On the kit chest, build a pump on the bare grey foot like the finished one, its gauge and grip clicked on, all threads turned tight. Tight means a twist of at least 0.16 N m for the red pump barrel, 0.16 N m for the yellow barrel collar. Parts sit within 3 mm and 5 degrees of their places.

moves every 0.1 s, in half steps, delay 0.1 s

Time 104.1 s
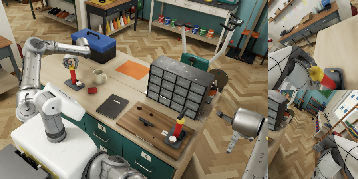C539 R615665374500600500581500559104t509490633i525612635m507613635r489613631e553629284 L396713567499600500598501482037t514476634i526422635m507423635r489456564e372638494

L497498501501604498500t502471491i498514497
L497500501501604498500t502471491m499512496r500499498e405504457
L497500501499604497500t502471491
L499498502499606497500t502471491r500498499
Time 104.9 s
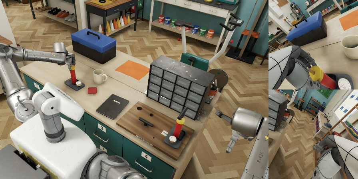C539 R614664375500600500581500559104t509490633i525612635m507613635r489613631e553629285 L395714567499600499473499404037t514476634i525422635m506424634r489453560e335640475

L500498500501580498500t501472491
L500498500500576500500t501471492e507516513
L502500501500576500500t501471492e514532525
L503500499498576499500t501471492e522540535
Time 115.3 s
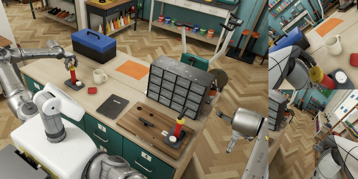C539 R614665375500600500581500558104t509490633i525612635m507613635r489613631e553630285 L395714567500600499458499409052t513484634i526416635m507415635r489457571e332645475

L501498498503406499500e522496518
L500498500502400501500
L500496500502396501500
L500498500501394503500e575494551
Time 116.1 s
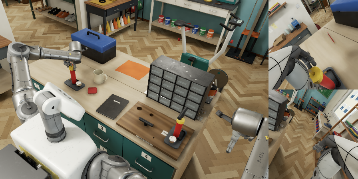C539 R614665375500600500581500558104t509490633i525612635m507613635r489613631e553629284 L395714567501600500589499455052t513484634i526416635m507415635r489457571e358644491

L502494496498396504500t500499500i500501500e608510539
L500498496496396503500t501496500i500504500m500504500e610518536
L499500497497394501500t500494499i499502500m500502500e623514529
L502500496499410502500t500499500m500500501e613516521
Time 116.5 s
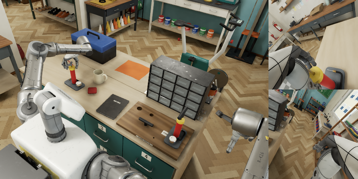C539 R615665375500600500581500558104t509490633i525612635m507613635r489613631e553629284 L395714567501600500595499533047t513481634i526418635m507418635r489457571e380646498

L504494497499432502500t500499500i500501500m500501500e595522514
L500494496500460500500t500493499i500504499m500504499
L497496496500486500500t500501500i501500500m500501500
Lt500501500m500500501
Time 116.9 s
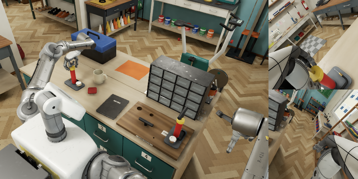C539 R615665375500600500581500558104t509490633i525612635m507613635r489613631e553629284 L396713567500600500579500562042t514477634i526420635m507420635r489457571e391648500

Lt500502501i500499501m500499501
Lt500501500m500504500
Lm500506500
Lm500506500
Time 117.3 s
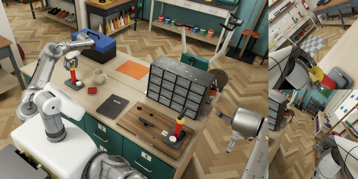C539 R615665375500600500581500558104t509490633i525612635m507613635r489613631e553629284 L396713567500600500579500562044t514480634i526419636m507421636r489457571e391648500

Lt500498500i500502500m500501500
Lt501486498i499508498m500506497r500499499
Lt502475495i499513497m500511496r500500497
Lt503471492i499515497m500514495
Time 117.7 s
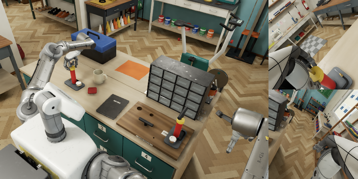C539 R615665375500600500581500558104t509490633i525612635m507613635r489613631e553629284 L396714567500600500579500562038t514477634i525422635m507423635r489456570e391648500

Lt502472492r500500497
L496498498500516500500t502472492i498515497m499515495r500500497
L496498498500538500500t502472492r500500497
L496498500500564500500t502472492i498516496r500500497e458460485
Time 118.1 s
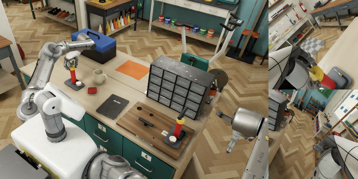C539 R615665375500600500581500558104t509490633i525612635m507613635r489613631e553629284 L396714567500600500586500550037t514476634i526422635m506424635r489457566e388645499

L496498500500588500500t502472491m500515495r500499497
L496498500501602498500t502471491r500499497
L496500500501606498500t502471491i498515496r500499497
L497500501501604498500t502471491e408480465
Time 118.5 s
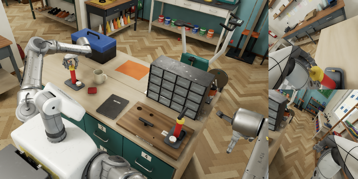C539 R615665374500600500581500559104t509490633i525612635m507613635r489613631e553629284 L396714567499600500599501490036t514476634i526423635m506424635r489456563e375638495

L497500501501604498500t502471491m500514495r500499498e399502464
L499500502501604498500t502471491
L499500502501604498500t502471491r499498499
L497500501499604497500t502471491
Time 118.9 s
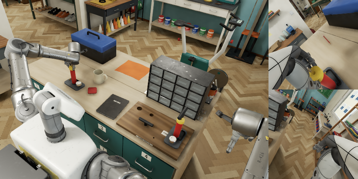C539 R614664374500600500581500559104t509490633i525612635m507613635r489613631e553629285 L396714567499600500554501416036t514476634i526423635m506424635r489454560e348638484

L500500500499604497500t502471491
L500500500499604497500t502471491
L500500500499602497500t502471491e461506470
L500500500501594498500t502471491
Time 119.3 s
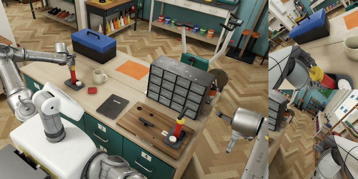C539 R614664375500600500581500559104t509490633i525612635m507613635r489613631e553629285 L395714567499600499489499401036t514476634i526423635m506424635r488453560e337641477

L501500498501584498500t501470491m500513496
L500500500501576498500t501470491
L500500500500576500500t501470491e514522521
L501500498499578502500t501470491e518538530
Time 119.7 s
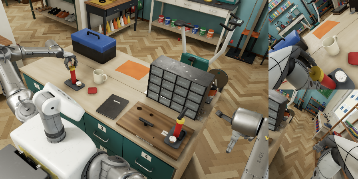C539 R614665374500600500581500558104t509490633i525612635m507613635r489613631e553629285 L395714567500600500427500431036t514477634i526423635m506425635r488453560e335643477

L501500498497582501500t501470491e530546541
L501500498498592499500t501470491
L501500498498596499500t501470491
L502500496498582499500t501470491
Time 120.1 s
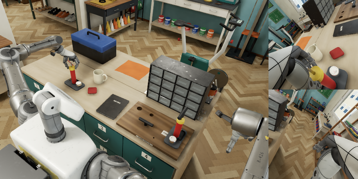C539 R614664375500600500581500558104t509490633i525612635m507613635r489613631e553629284 L396714568500600501400501490036t514476634i526423635m506425635r488453560e344652487

L502500496497558501500t501470491i498514497
L502500496499530502500t501470491
L500500496t501470491
L498500495498502504500t501470491
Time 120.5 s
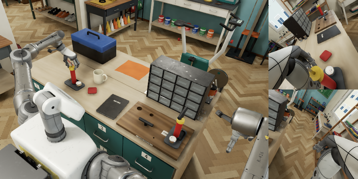C539 R614664375500600500581500559104t509490633i525612635m507613635r489613631e553629284 L396714568502600501402501517036t514476634i526423635m506425635r488453560e352656491

Lt501470491
Lt501470491
Lt500478495i499510498m500509498
Lt500494499i500503500m500503500
Lt500501500i500499500m500499500
hold
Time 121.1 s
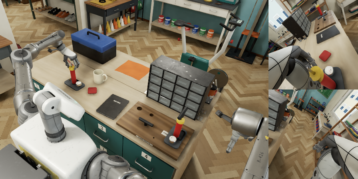C539 R614664375500600500581500558104t509490633i525612635m507613635r489613631e553629284 L396714567500600500402500517038t514478634i526423635m506424636r488453560e352656492

Li500499500m500499500
L499500497t500499500i500499500m500499500
Lt500502500i500496500m500496500
Lt500503500m500495500
Lm500497500
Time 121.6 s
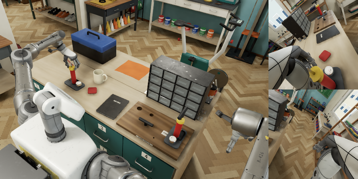C539 R614664375500600500581500558104t509490633i525612635m507613635r489613631e553629284 L396714567500600500402500518044t514480634i526420635m506421635r488453560e352656492

Li499500500r500501501
L499498497500496500500t500501500i500499500m500498500r500502505
L498498499500476500500t500502500i500497500m500497500r501503507
L498498499500452500500t500501500r501503507e456480472
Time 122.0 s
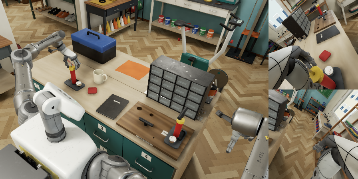C539 R614665375500600500581500558104t509490633i525612635m507613635r489613631e553629284 L396714567500600500401500514048t513482634i525418635m506418635r489455563e350655491

L496496498500424500500m501498500r501501506
L495496497502406501500r500500504
L496496495503408499500e444462448
L500496496504418497500
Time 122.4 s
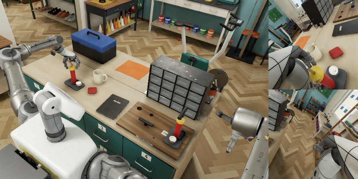C539 R614664374500600500581500558104t509490633i525612635m507613635r489613631e553629284 L395714568498600499410498457052t513483634i526415635m507416635r489457570e337648480

L502498496501420498500r500500501
L502498496501422498500
L501496498503422499500
L499498497503416499500
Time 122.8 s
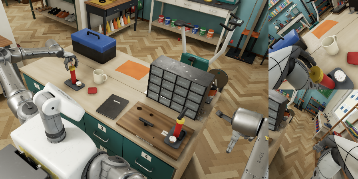C539 R615665375500600500581500558104t509490633i525612635m507613635r489613631e553629285 L395714567500600498450498414052t513483634i526415635m507415635r489456571e332646475

L499498497503408499500e520496517
L501498498502400501500
L503496499502396501500
L501498498501394503500
